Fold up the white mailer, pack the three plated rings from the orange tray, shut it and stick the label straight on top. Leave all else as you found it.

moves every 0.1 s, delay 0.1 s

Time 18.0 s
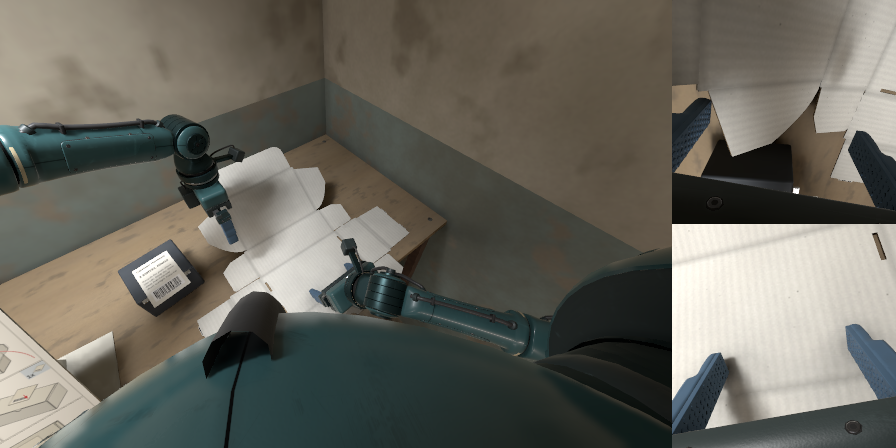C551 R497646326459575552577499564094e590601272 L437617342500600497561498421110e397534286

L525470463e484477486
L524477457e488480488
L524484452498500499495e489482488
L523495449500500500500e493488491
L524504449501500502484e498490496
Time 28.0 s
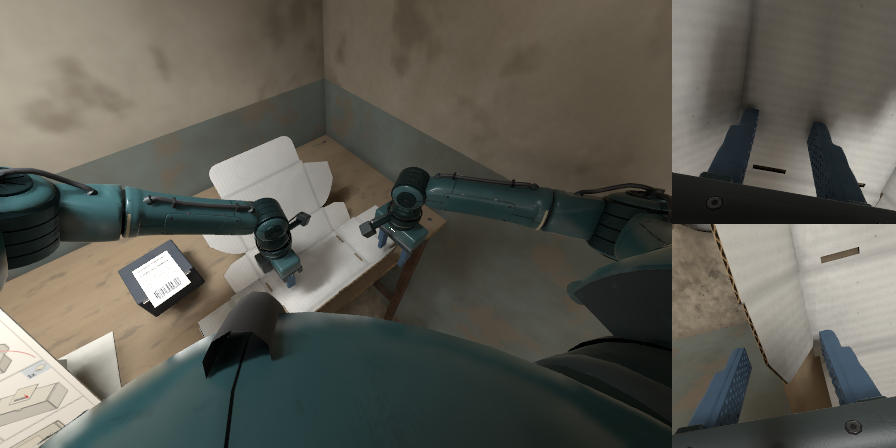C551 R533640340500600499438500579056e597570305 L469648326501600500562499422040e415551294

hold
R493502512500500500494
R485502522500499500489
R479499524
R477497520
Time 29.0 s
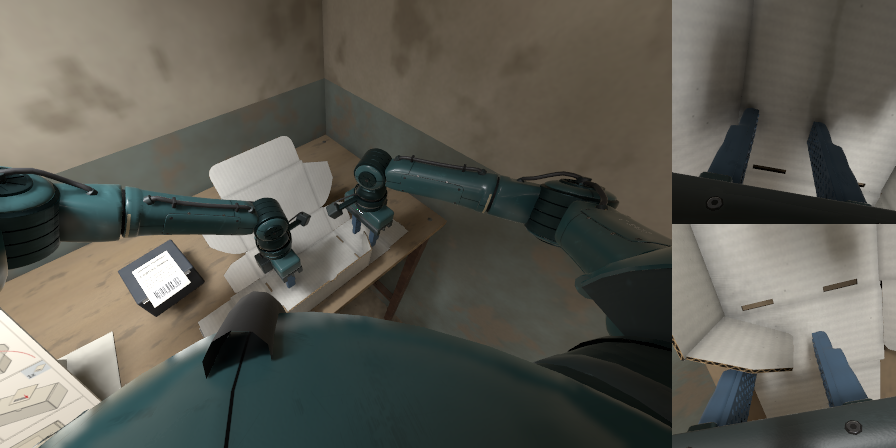C551 R514637350500600499437500578045e579573314 L469648326501600500562499422040e415551294

R474504489
R480508487
R486511486
R491512485
R494512486
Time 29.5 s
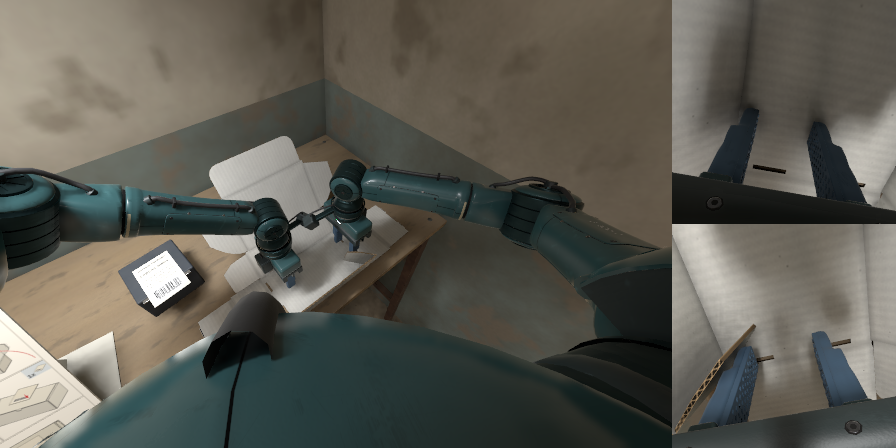C551 R505641343500600499437500578045e573577315 L469648326501600500562499422040e415551294

R498511487
R500509490
R500503505
R499496522500500500510
R507489538
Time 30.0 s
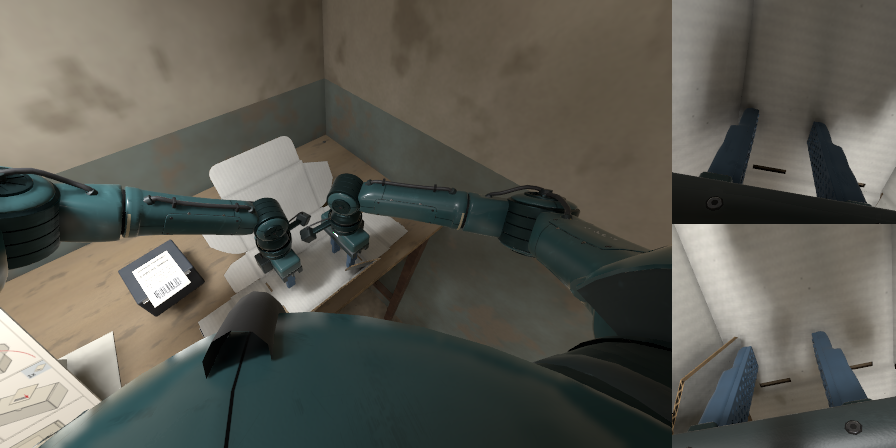C551 R504643343500600500437500578047e572578314 L469648326501600500562499422040e415551294

R519487543501500501523
R534488541505500504500
R540493535509500507522
R531499537511500509500
R514504541512500510521
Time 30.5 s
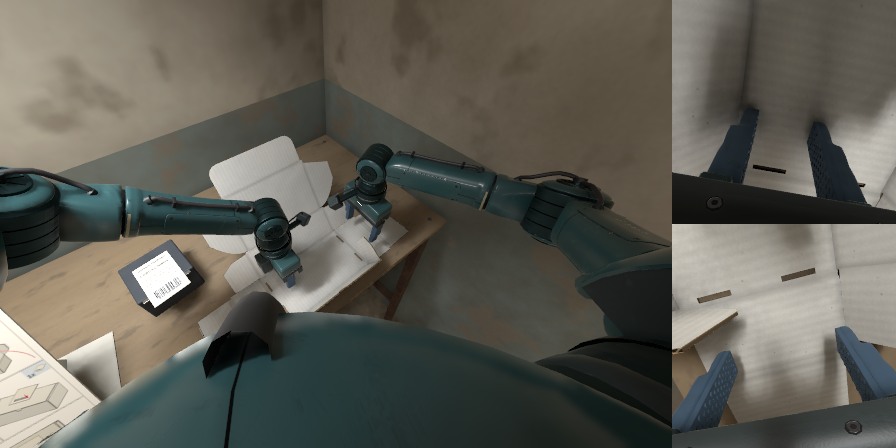C551 R518638363491599510438487577085e582573313 L468648326500600500562500422040e415551294

R493508538512501509500e498502500
R479510529510501508516
R473509511506500505500
R477507492
R491504480
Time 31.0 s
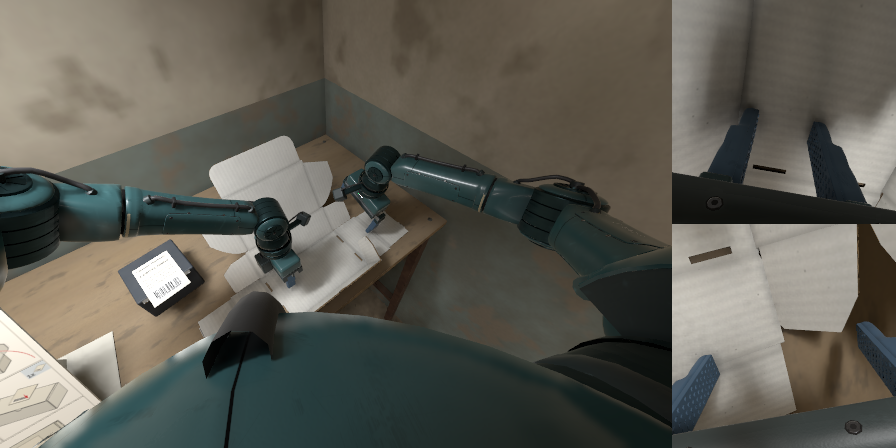C551 R511641372481595524441469574110e579575313 L469648326501600500562499422040e415551294

R506502478500500500488
R512501477498500499500
R510503474497500498474
R504500473496499497500
R500499472495499496478
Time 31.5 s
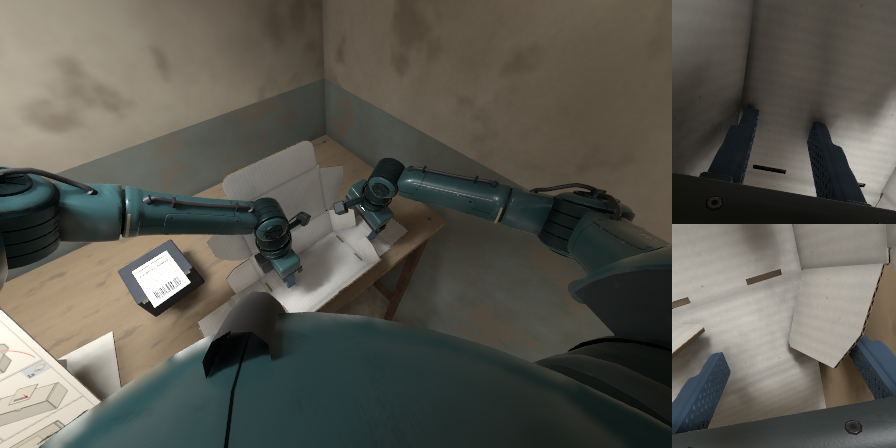C551 R514640361482596523441471575084e587575310 L469648326501600500562500422040e415551294

R493497474494499496500
R488497476493500495481
R482499481493500495500
R479504485494499495481
R478507491494499495500
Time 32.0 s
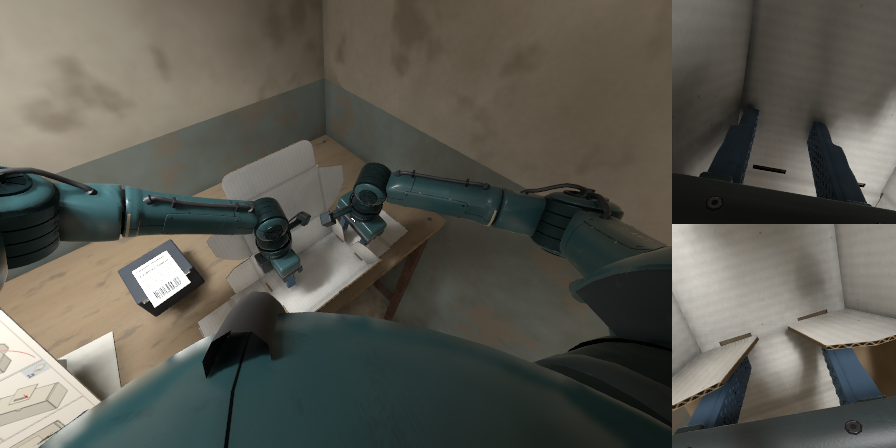C551 R507639349489599513439483577047e581576312 L469648326501600500562499422040e415551294

R477508496494500496483
R478509502495500496500
R480511504496500497491
R482510507497500498500
R486508507498500498500
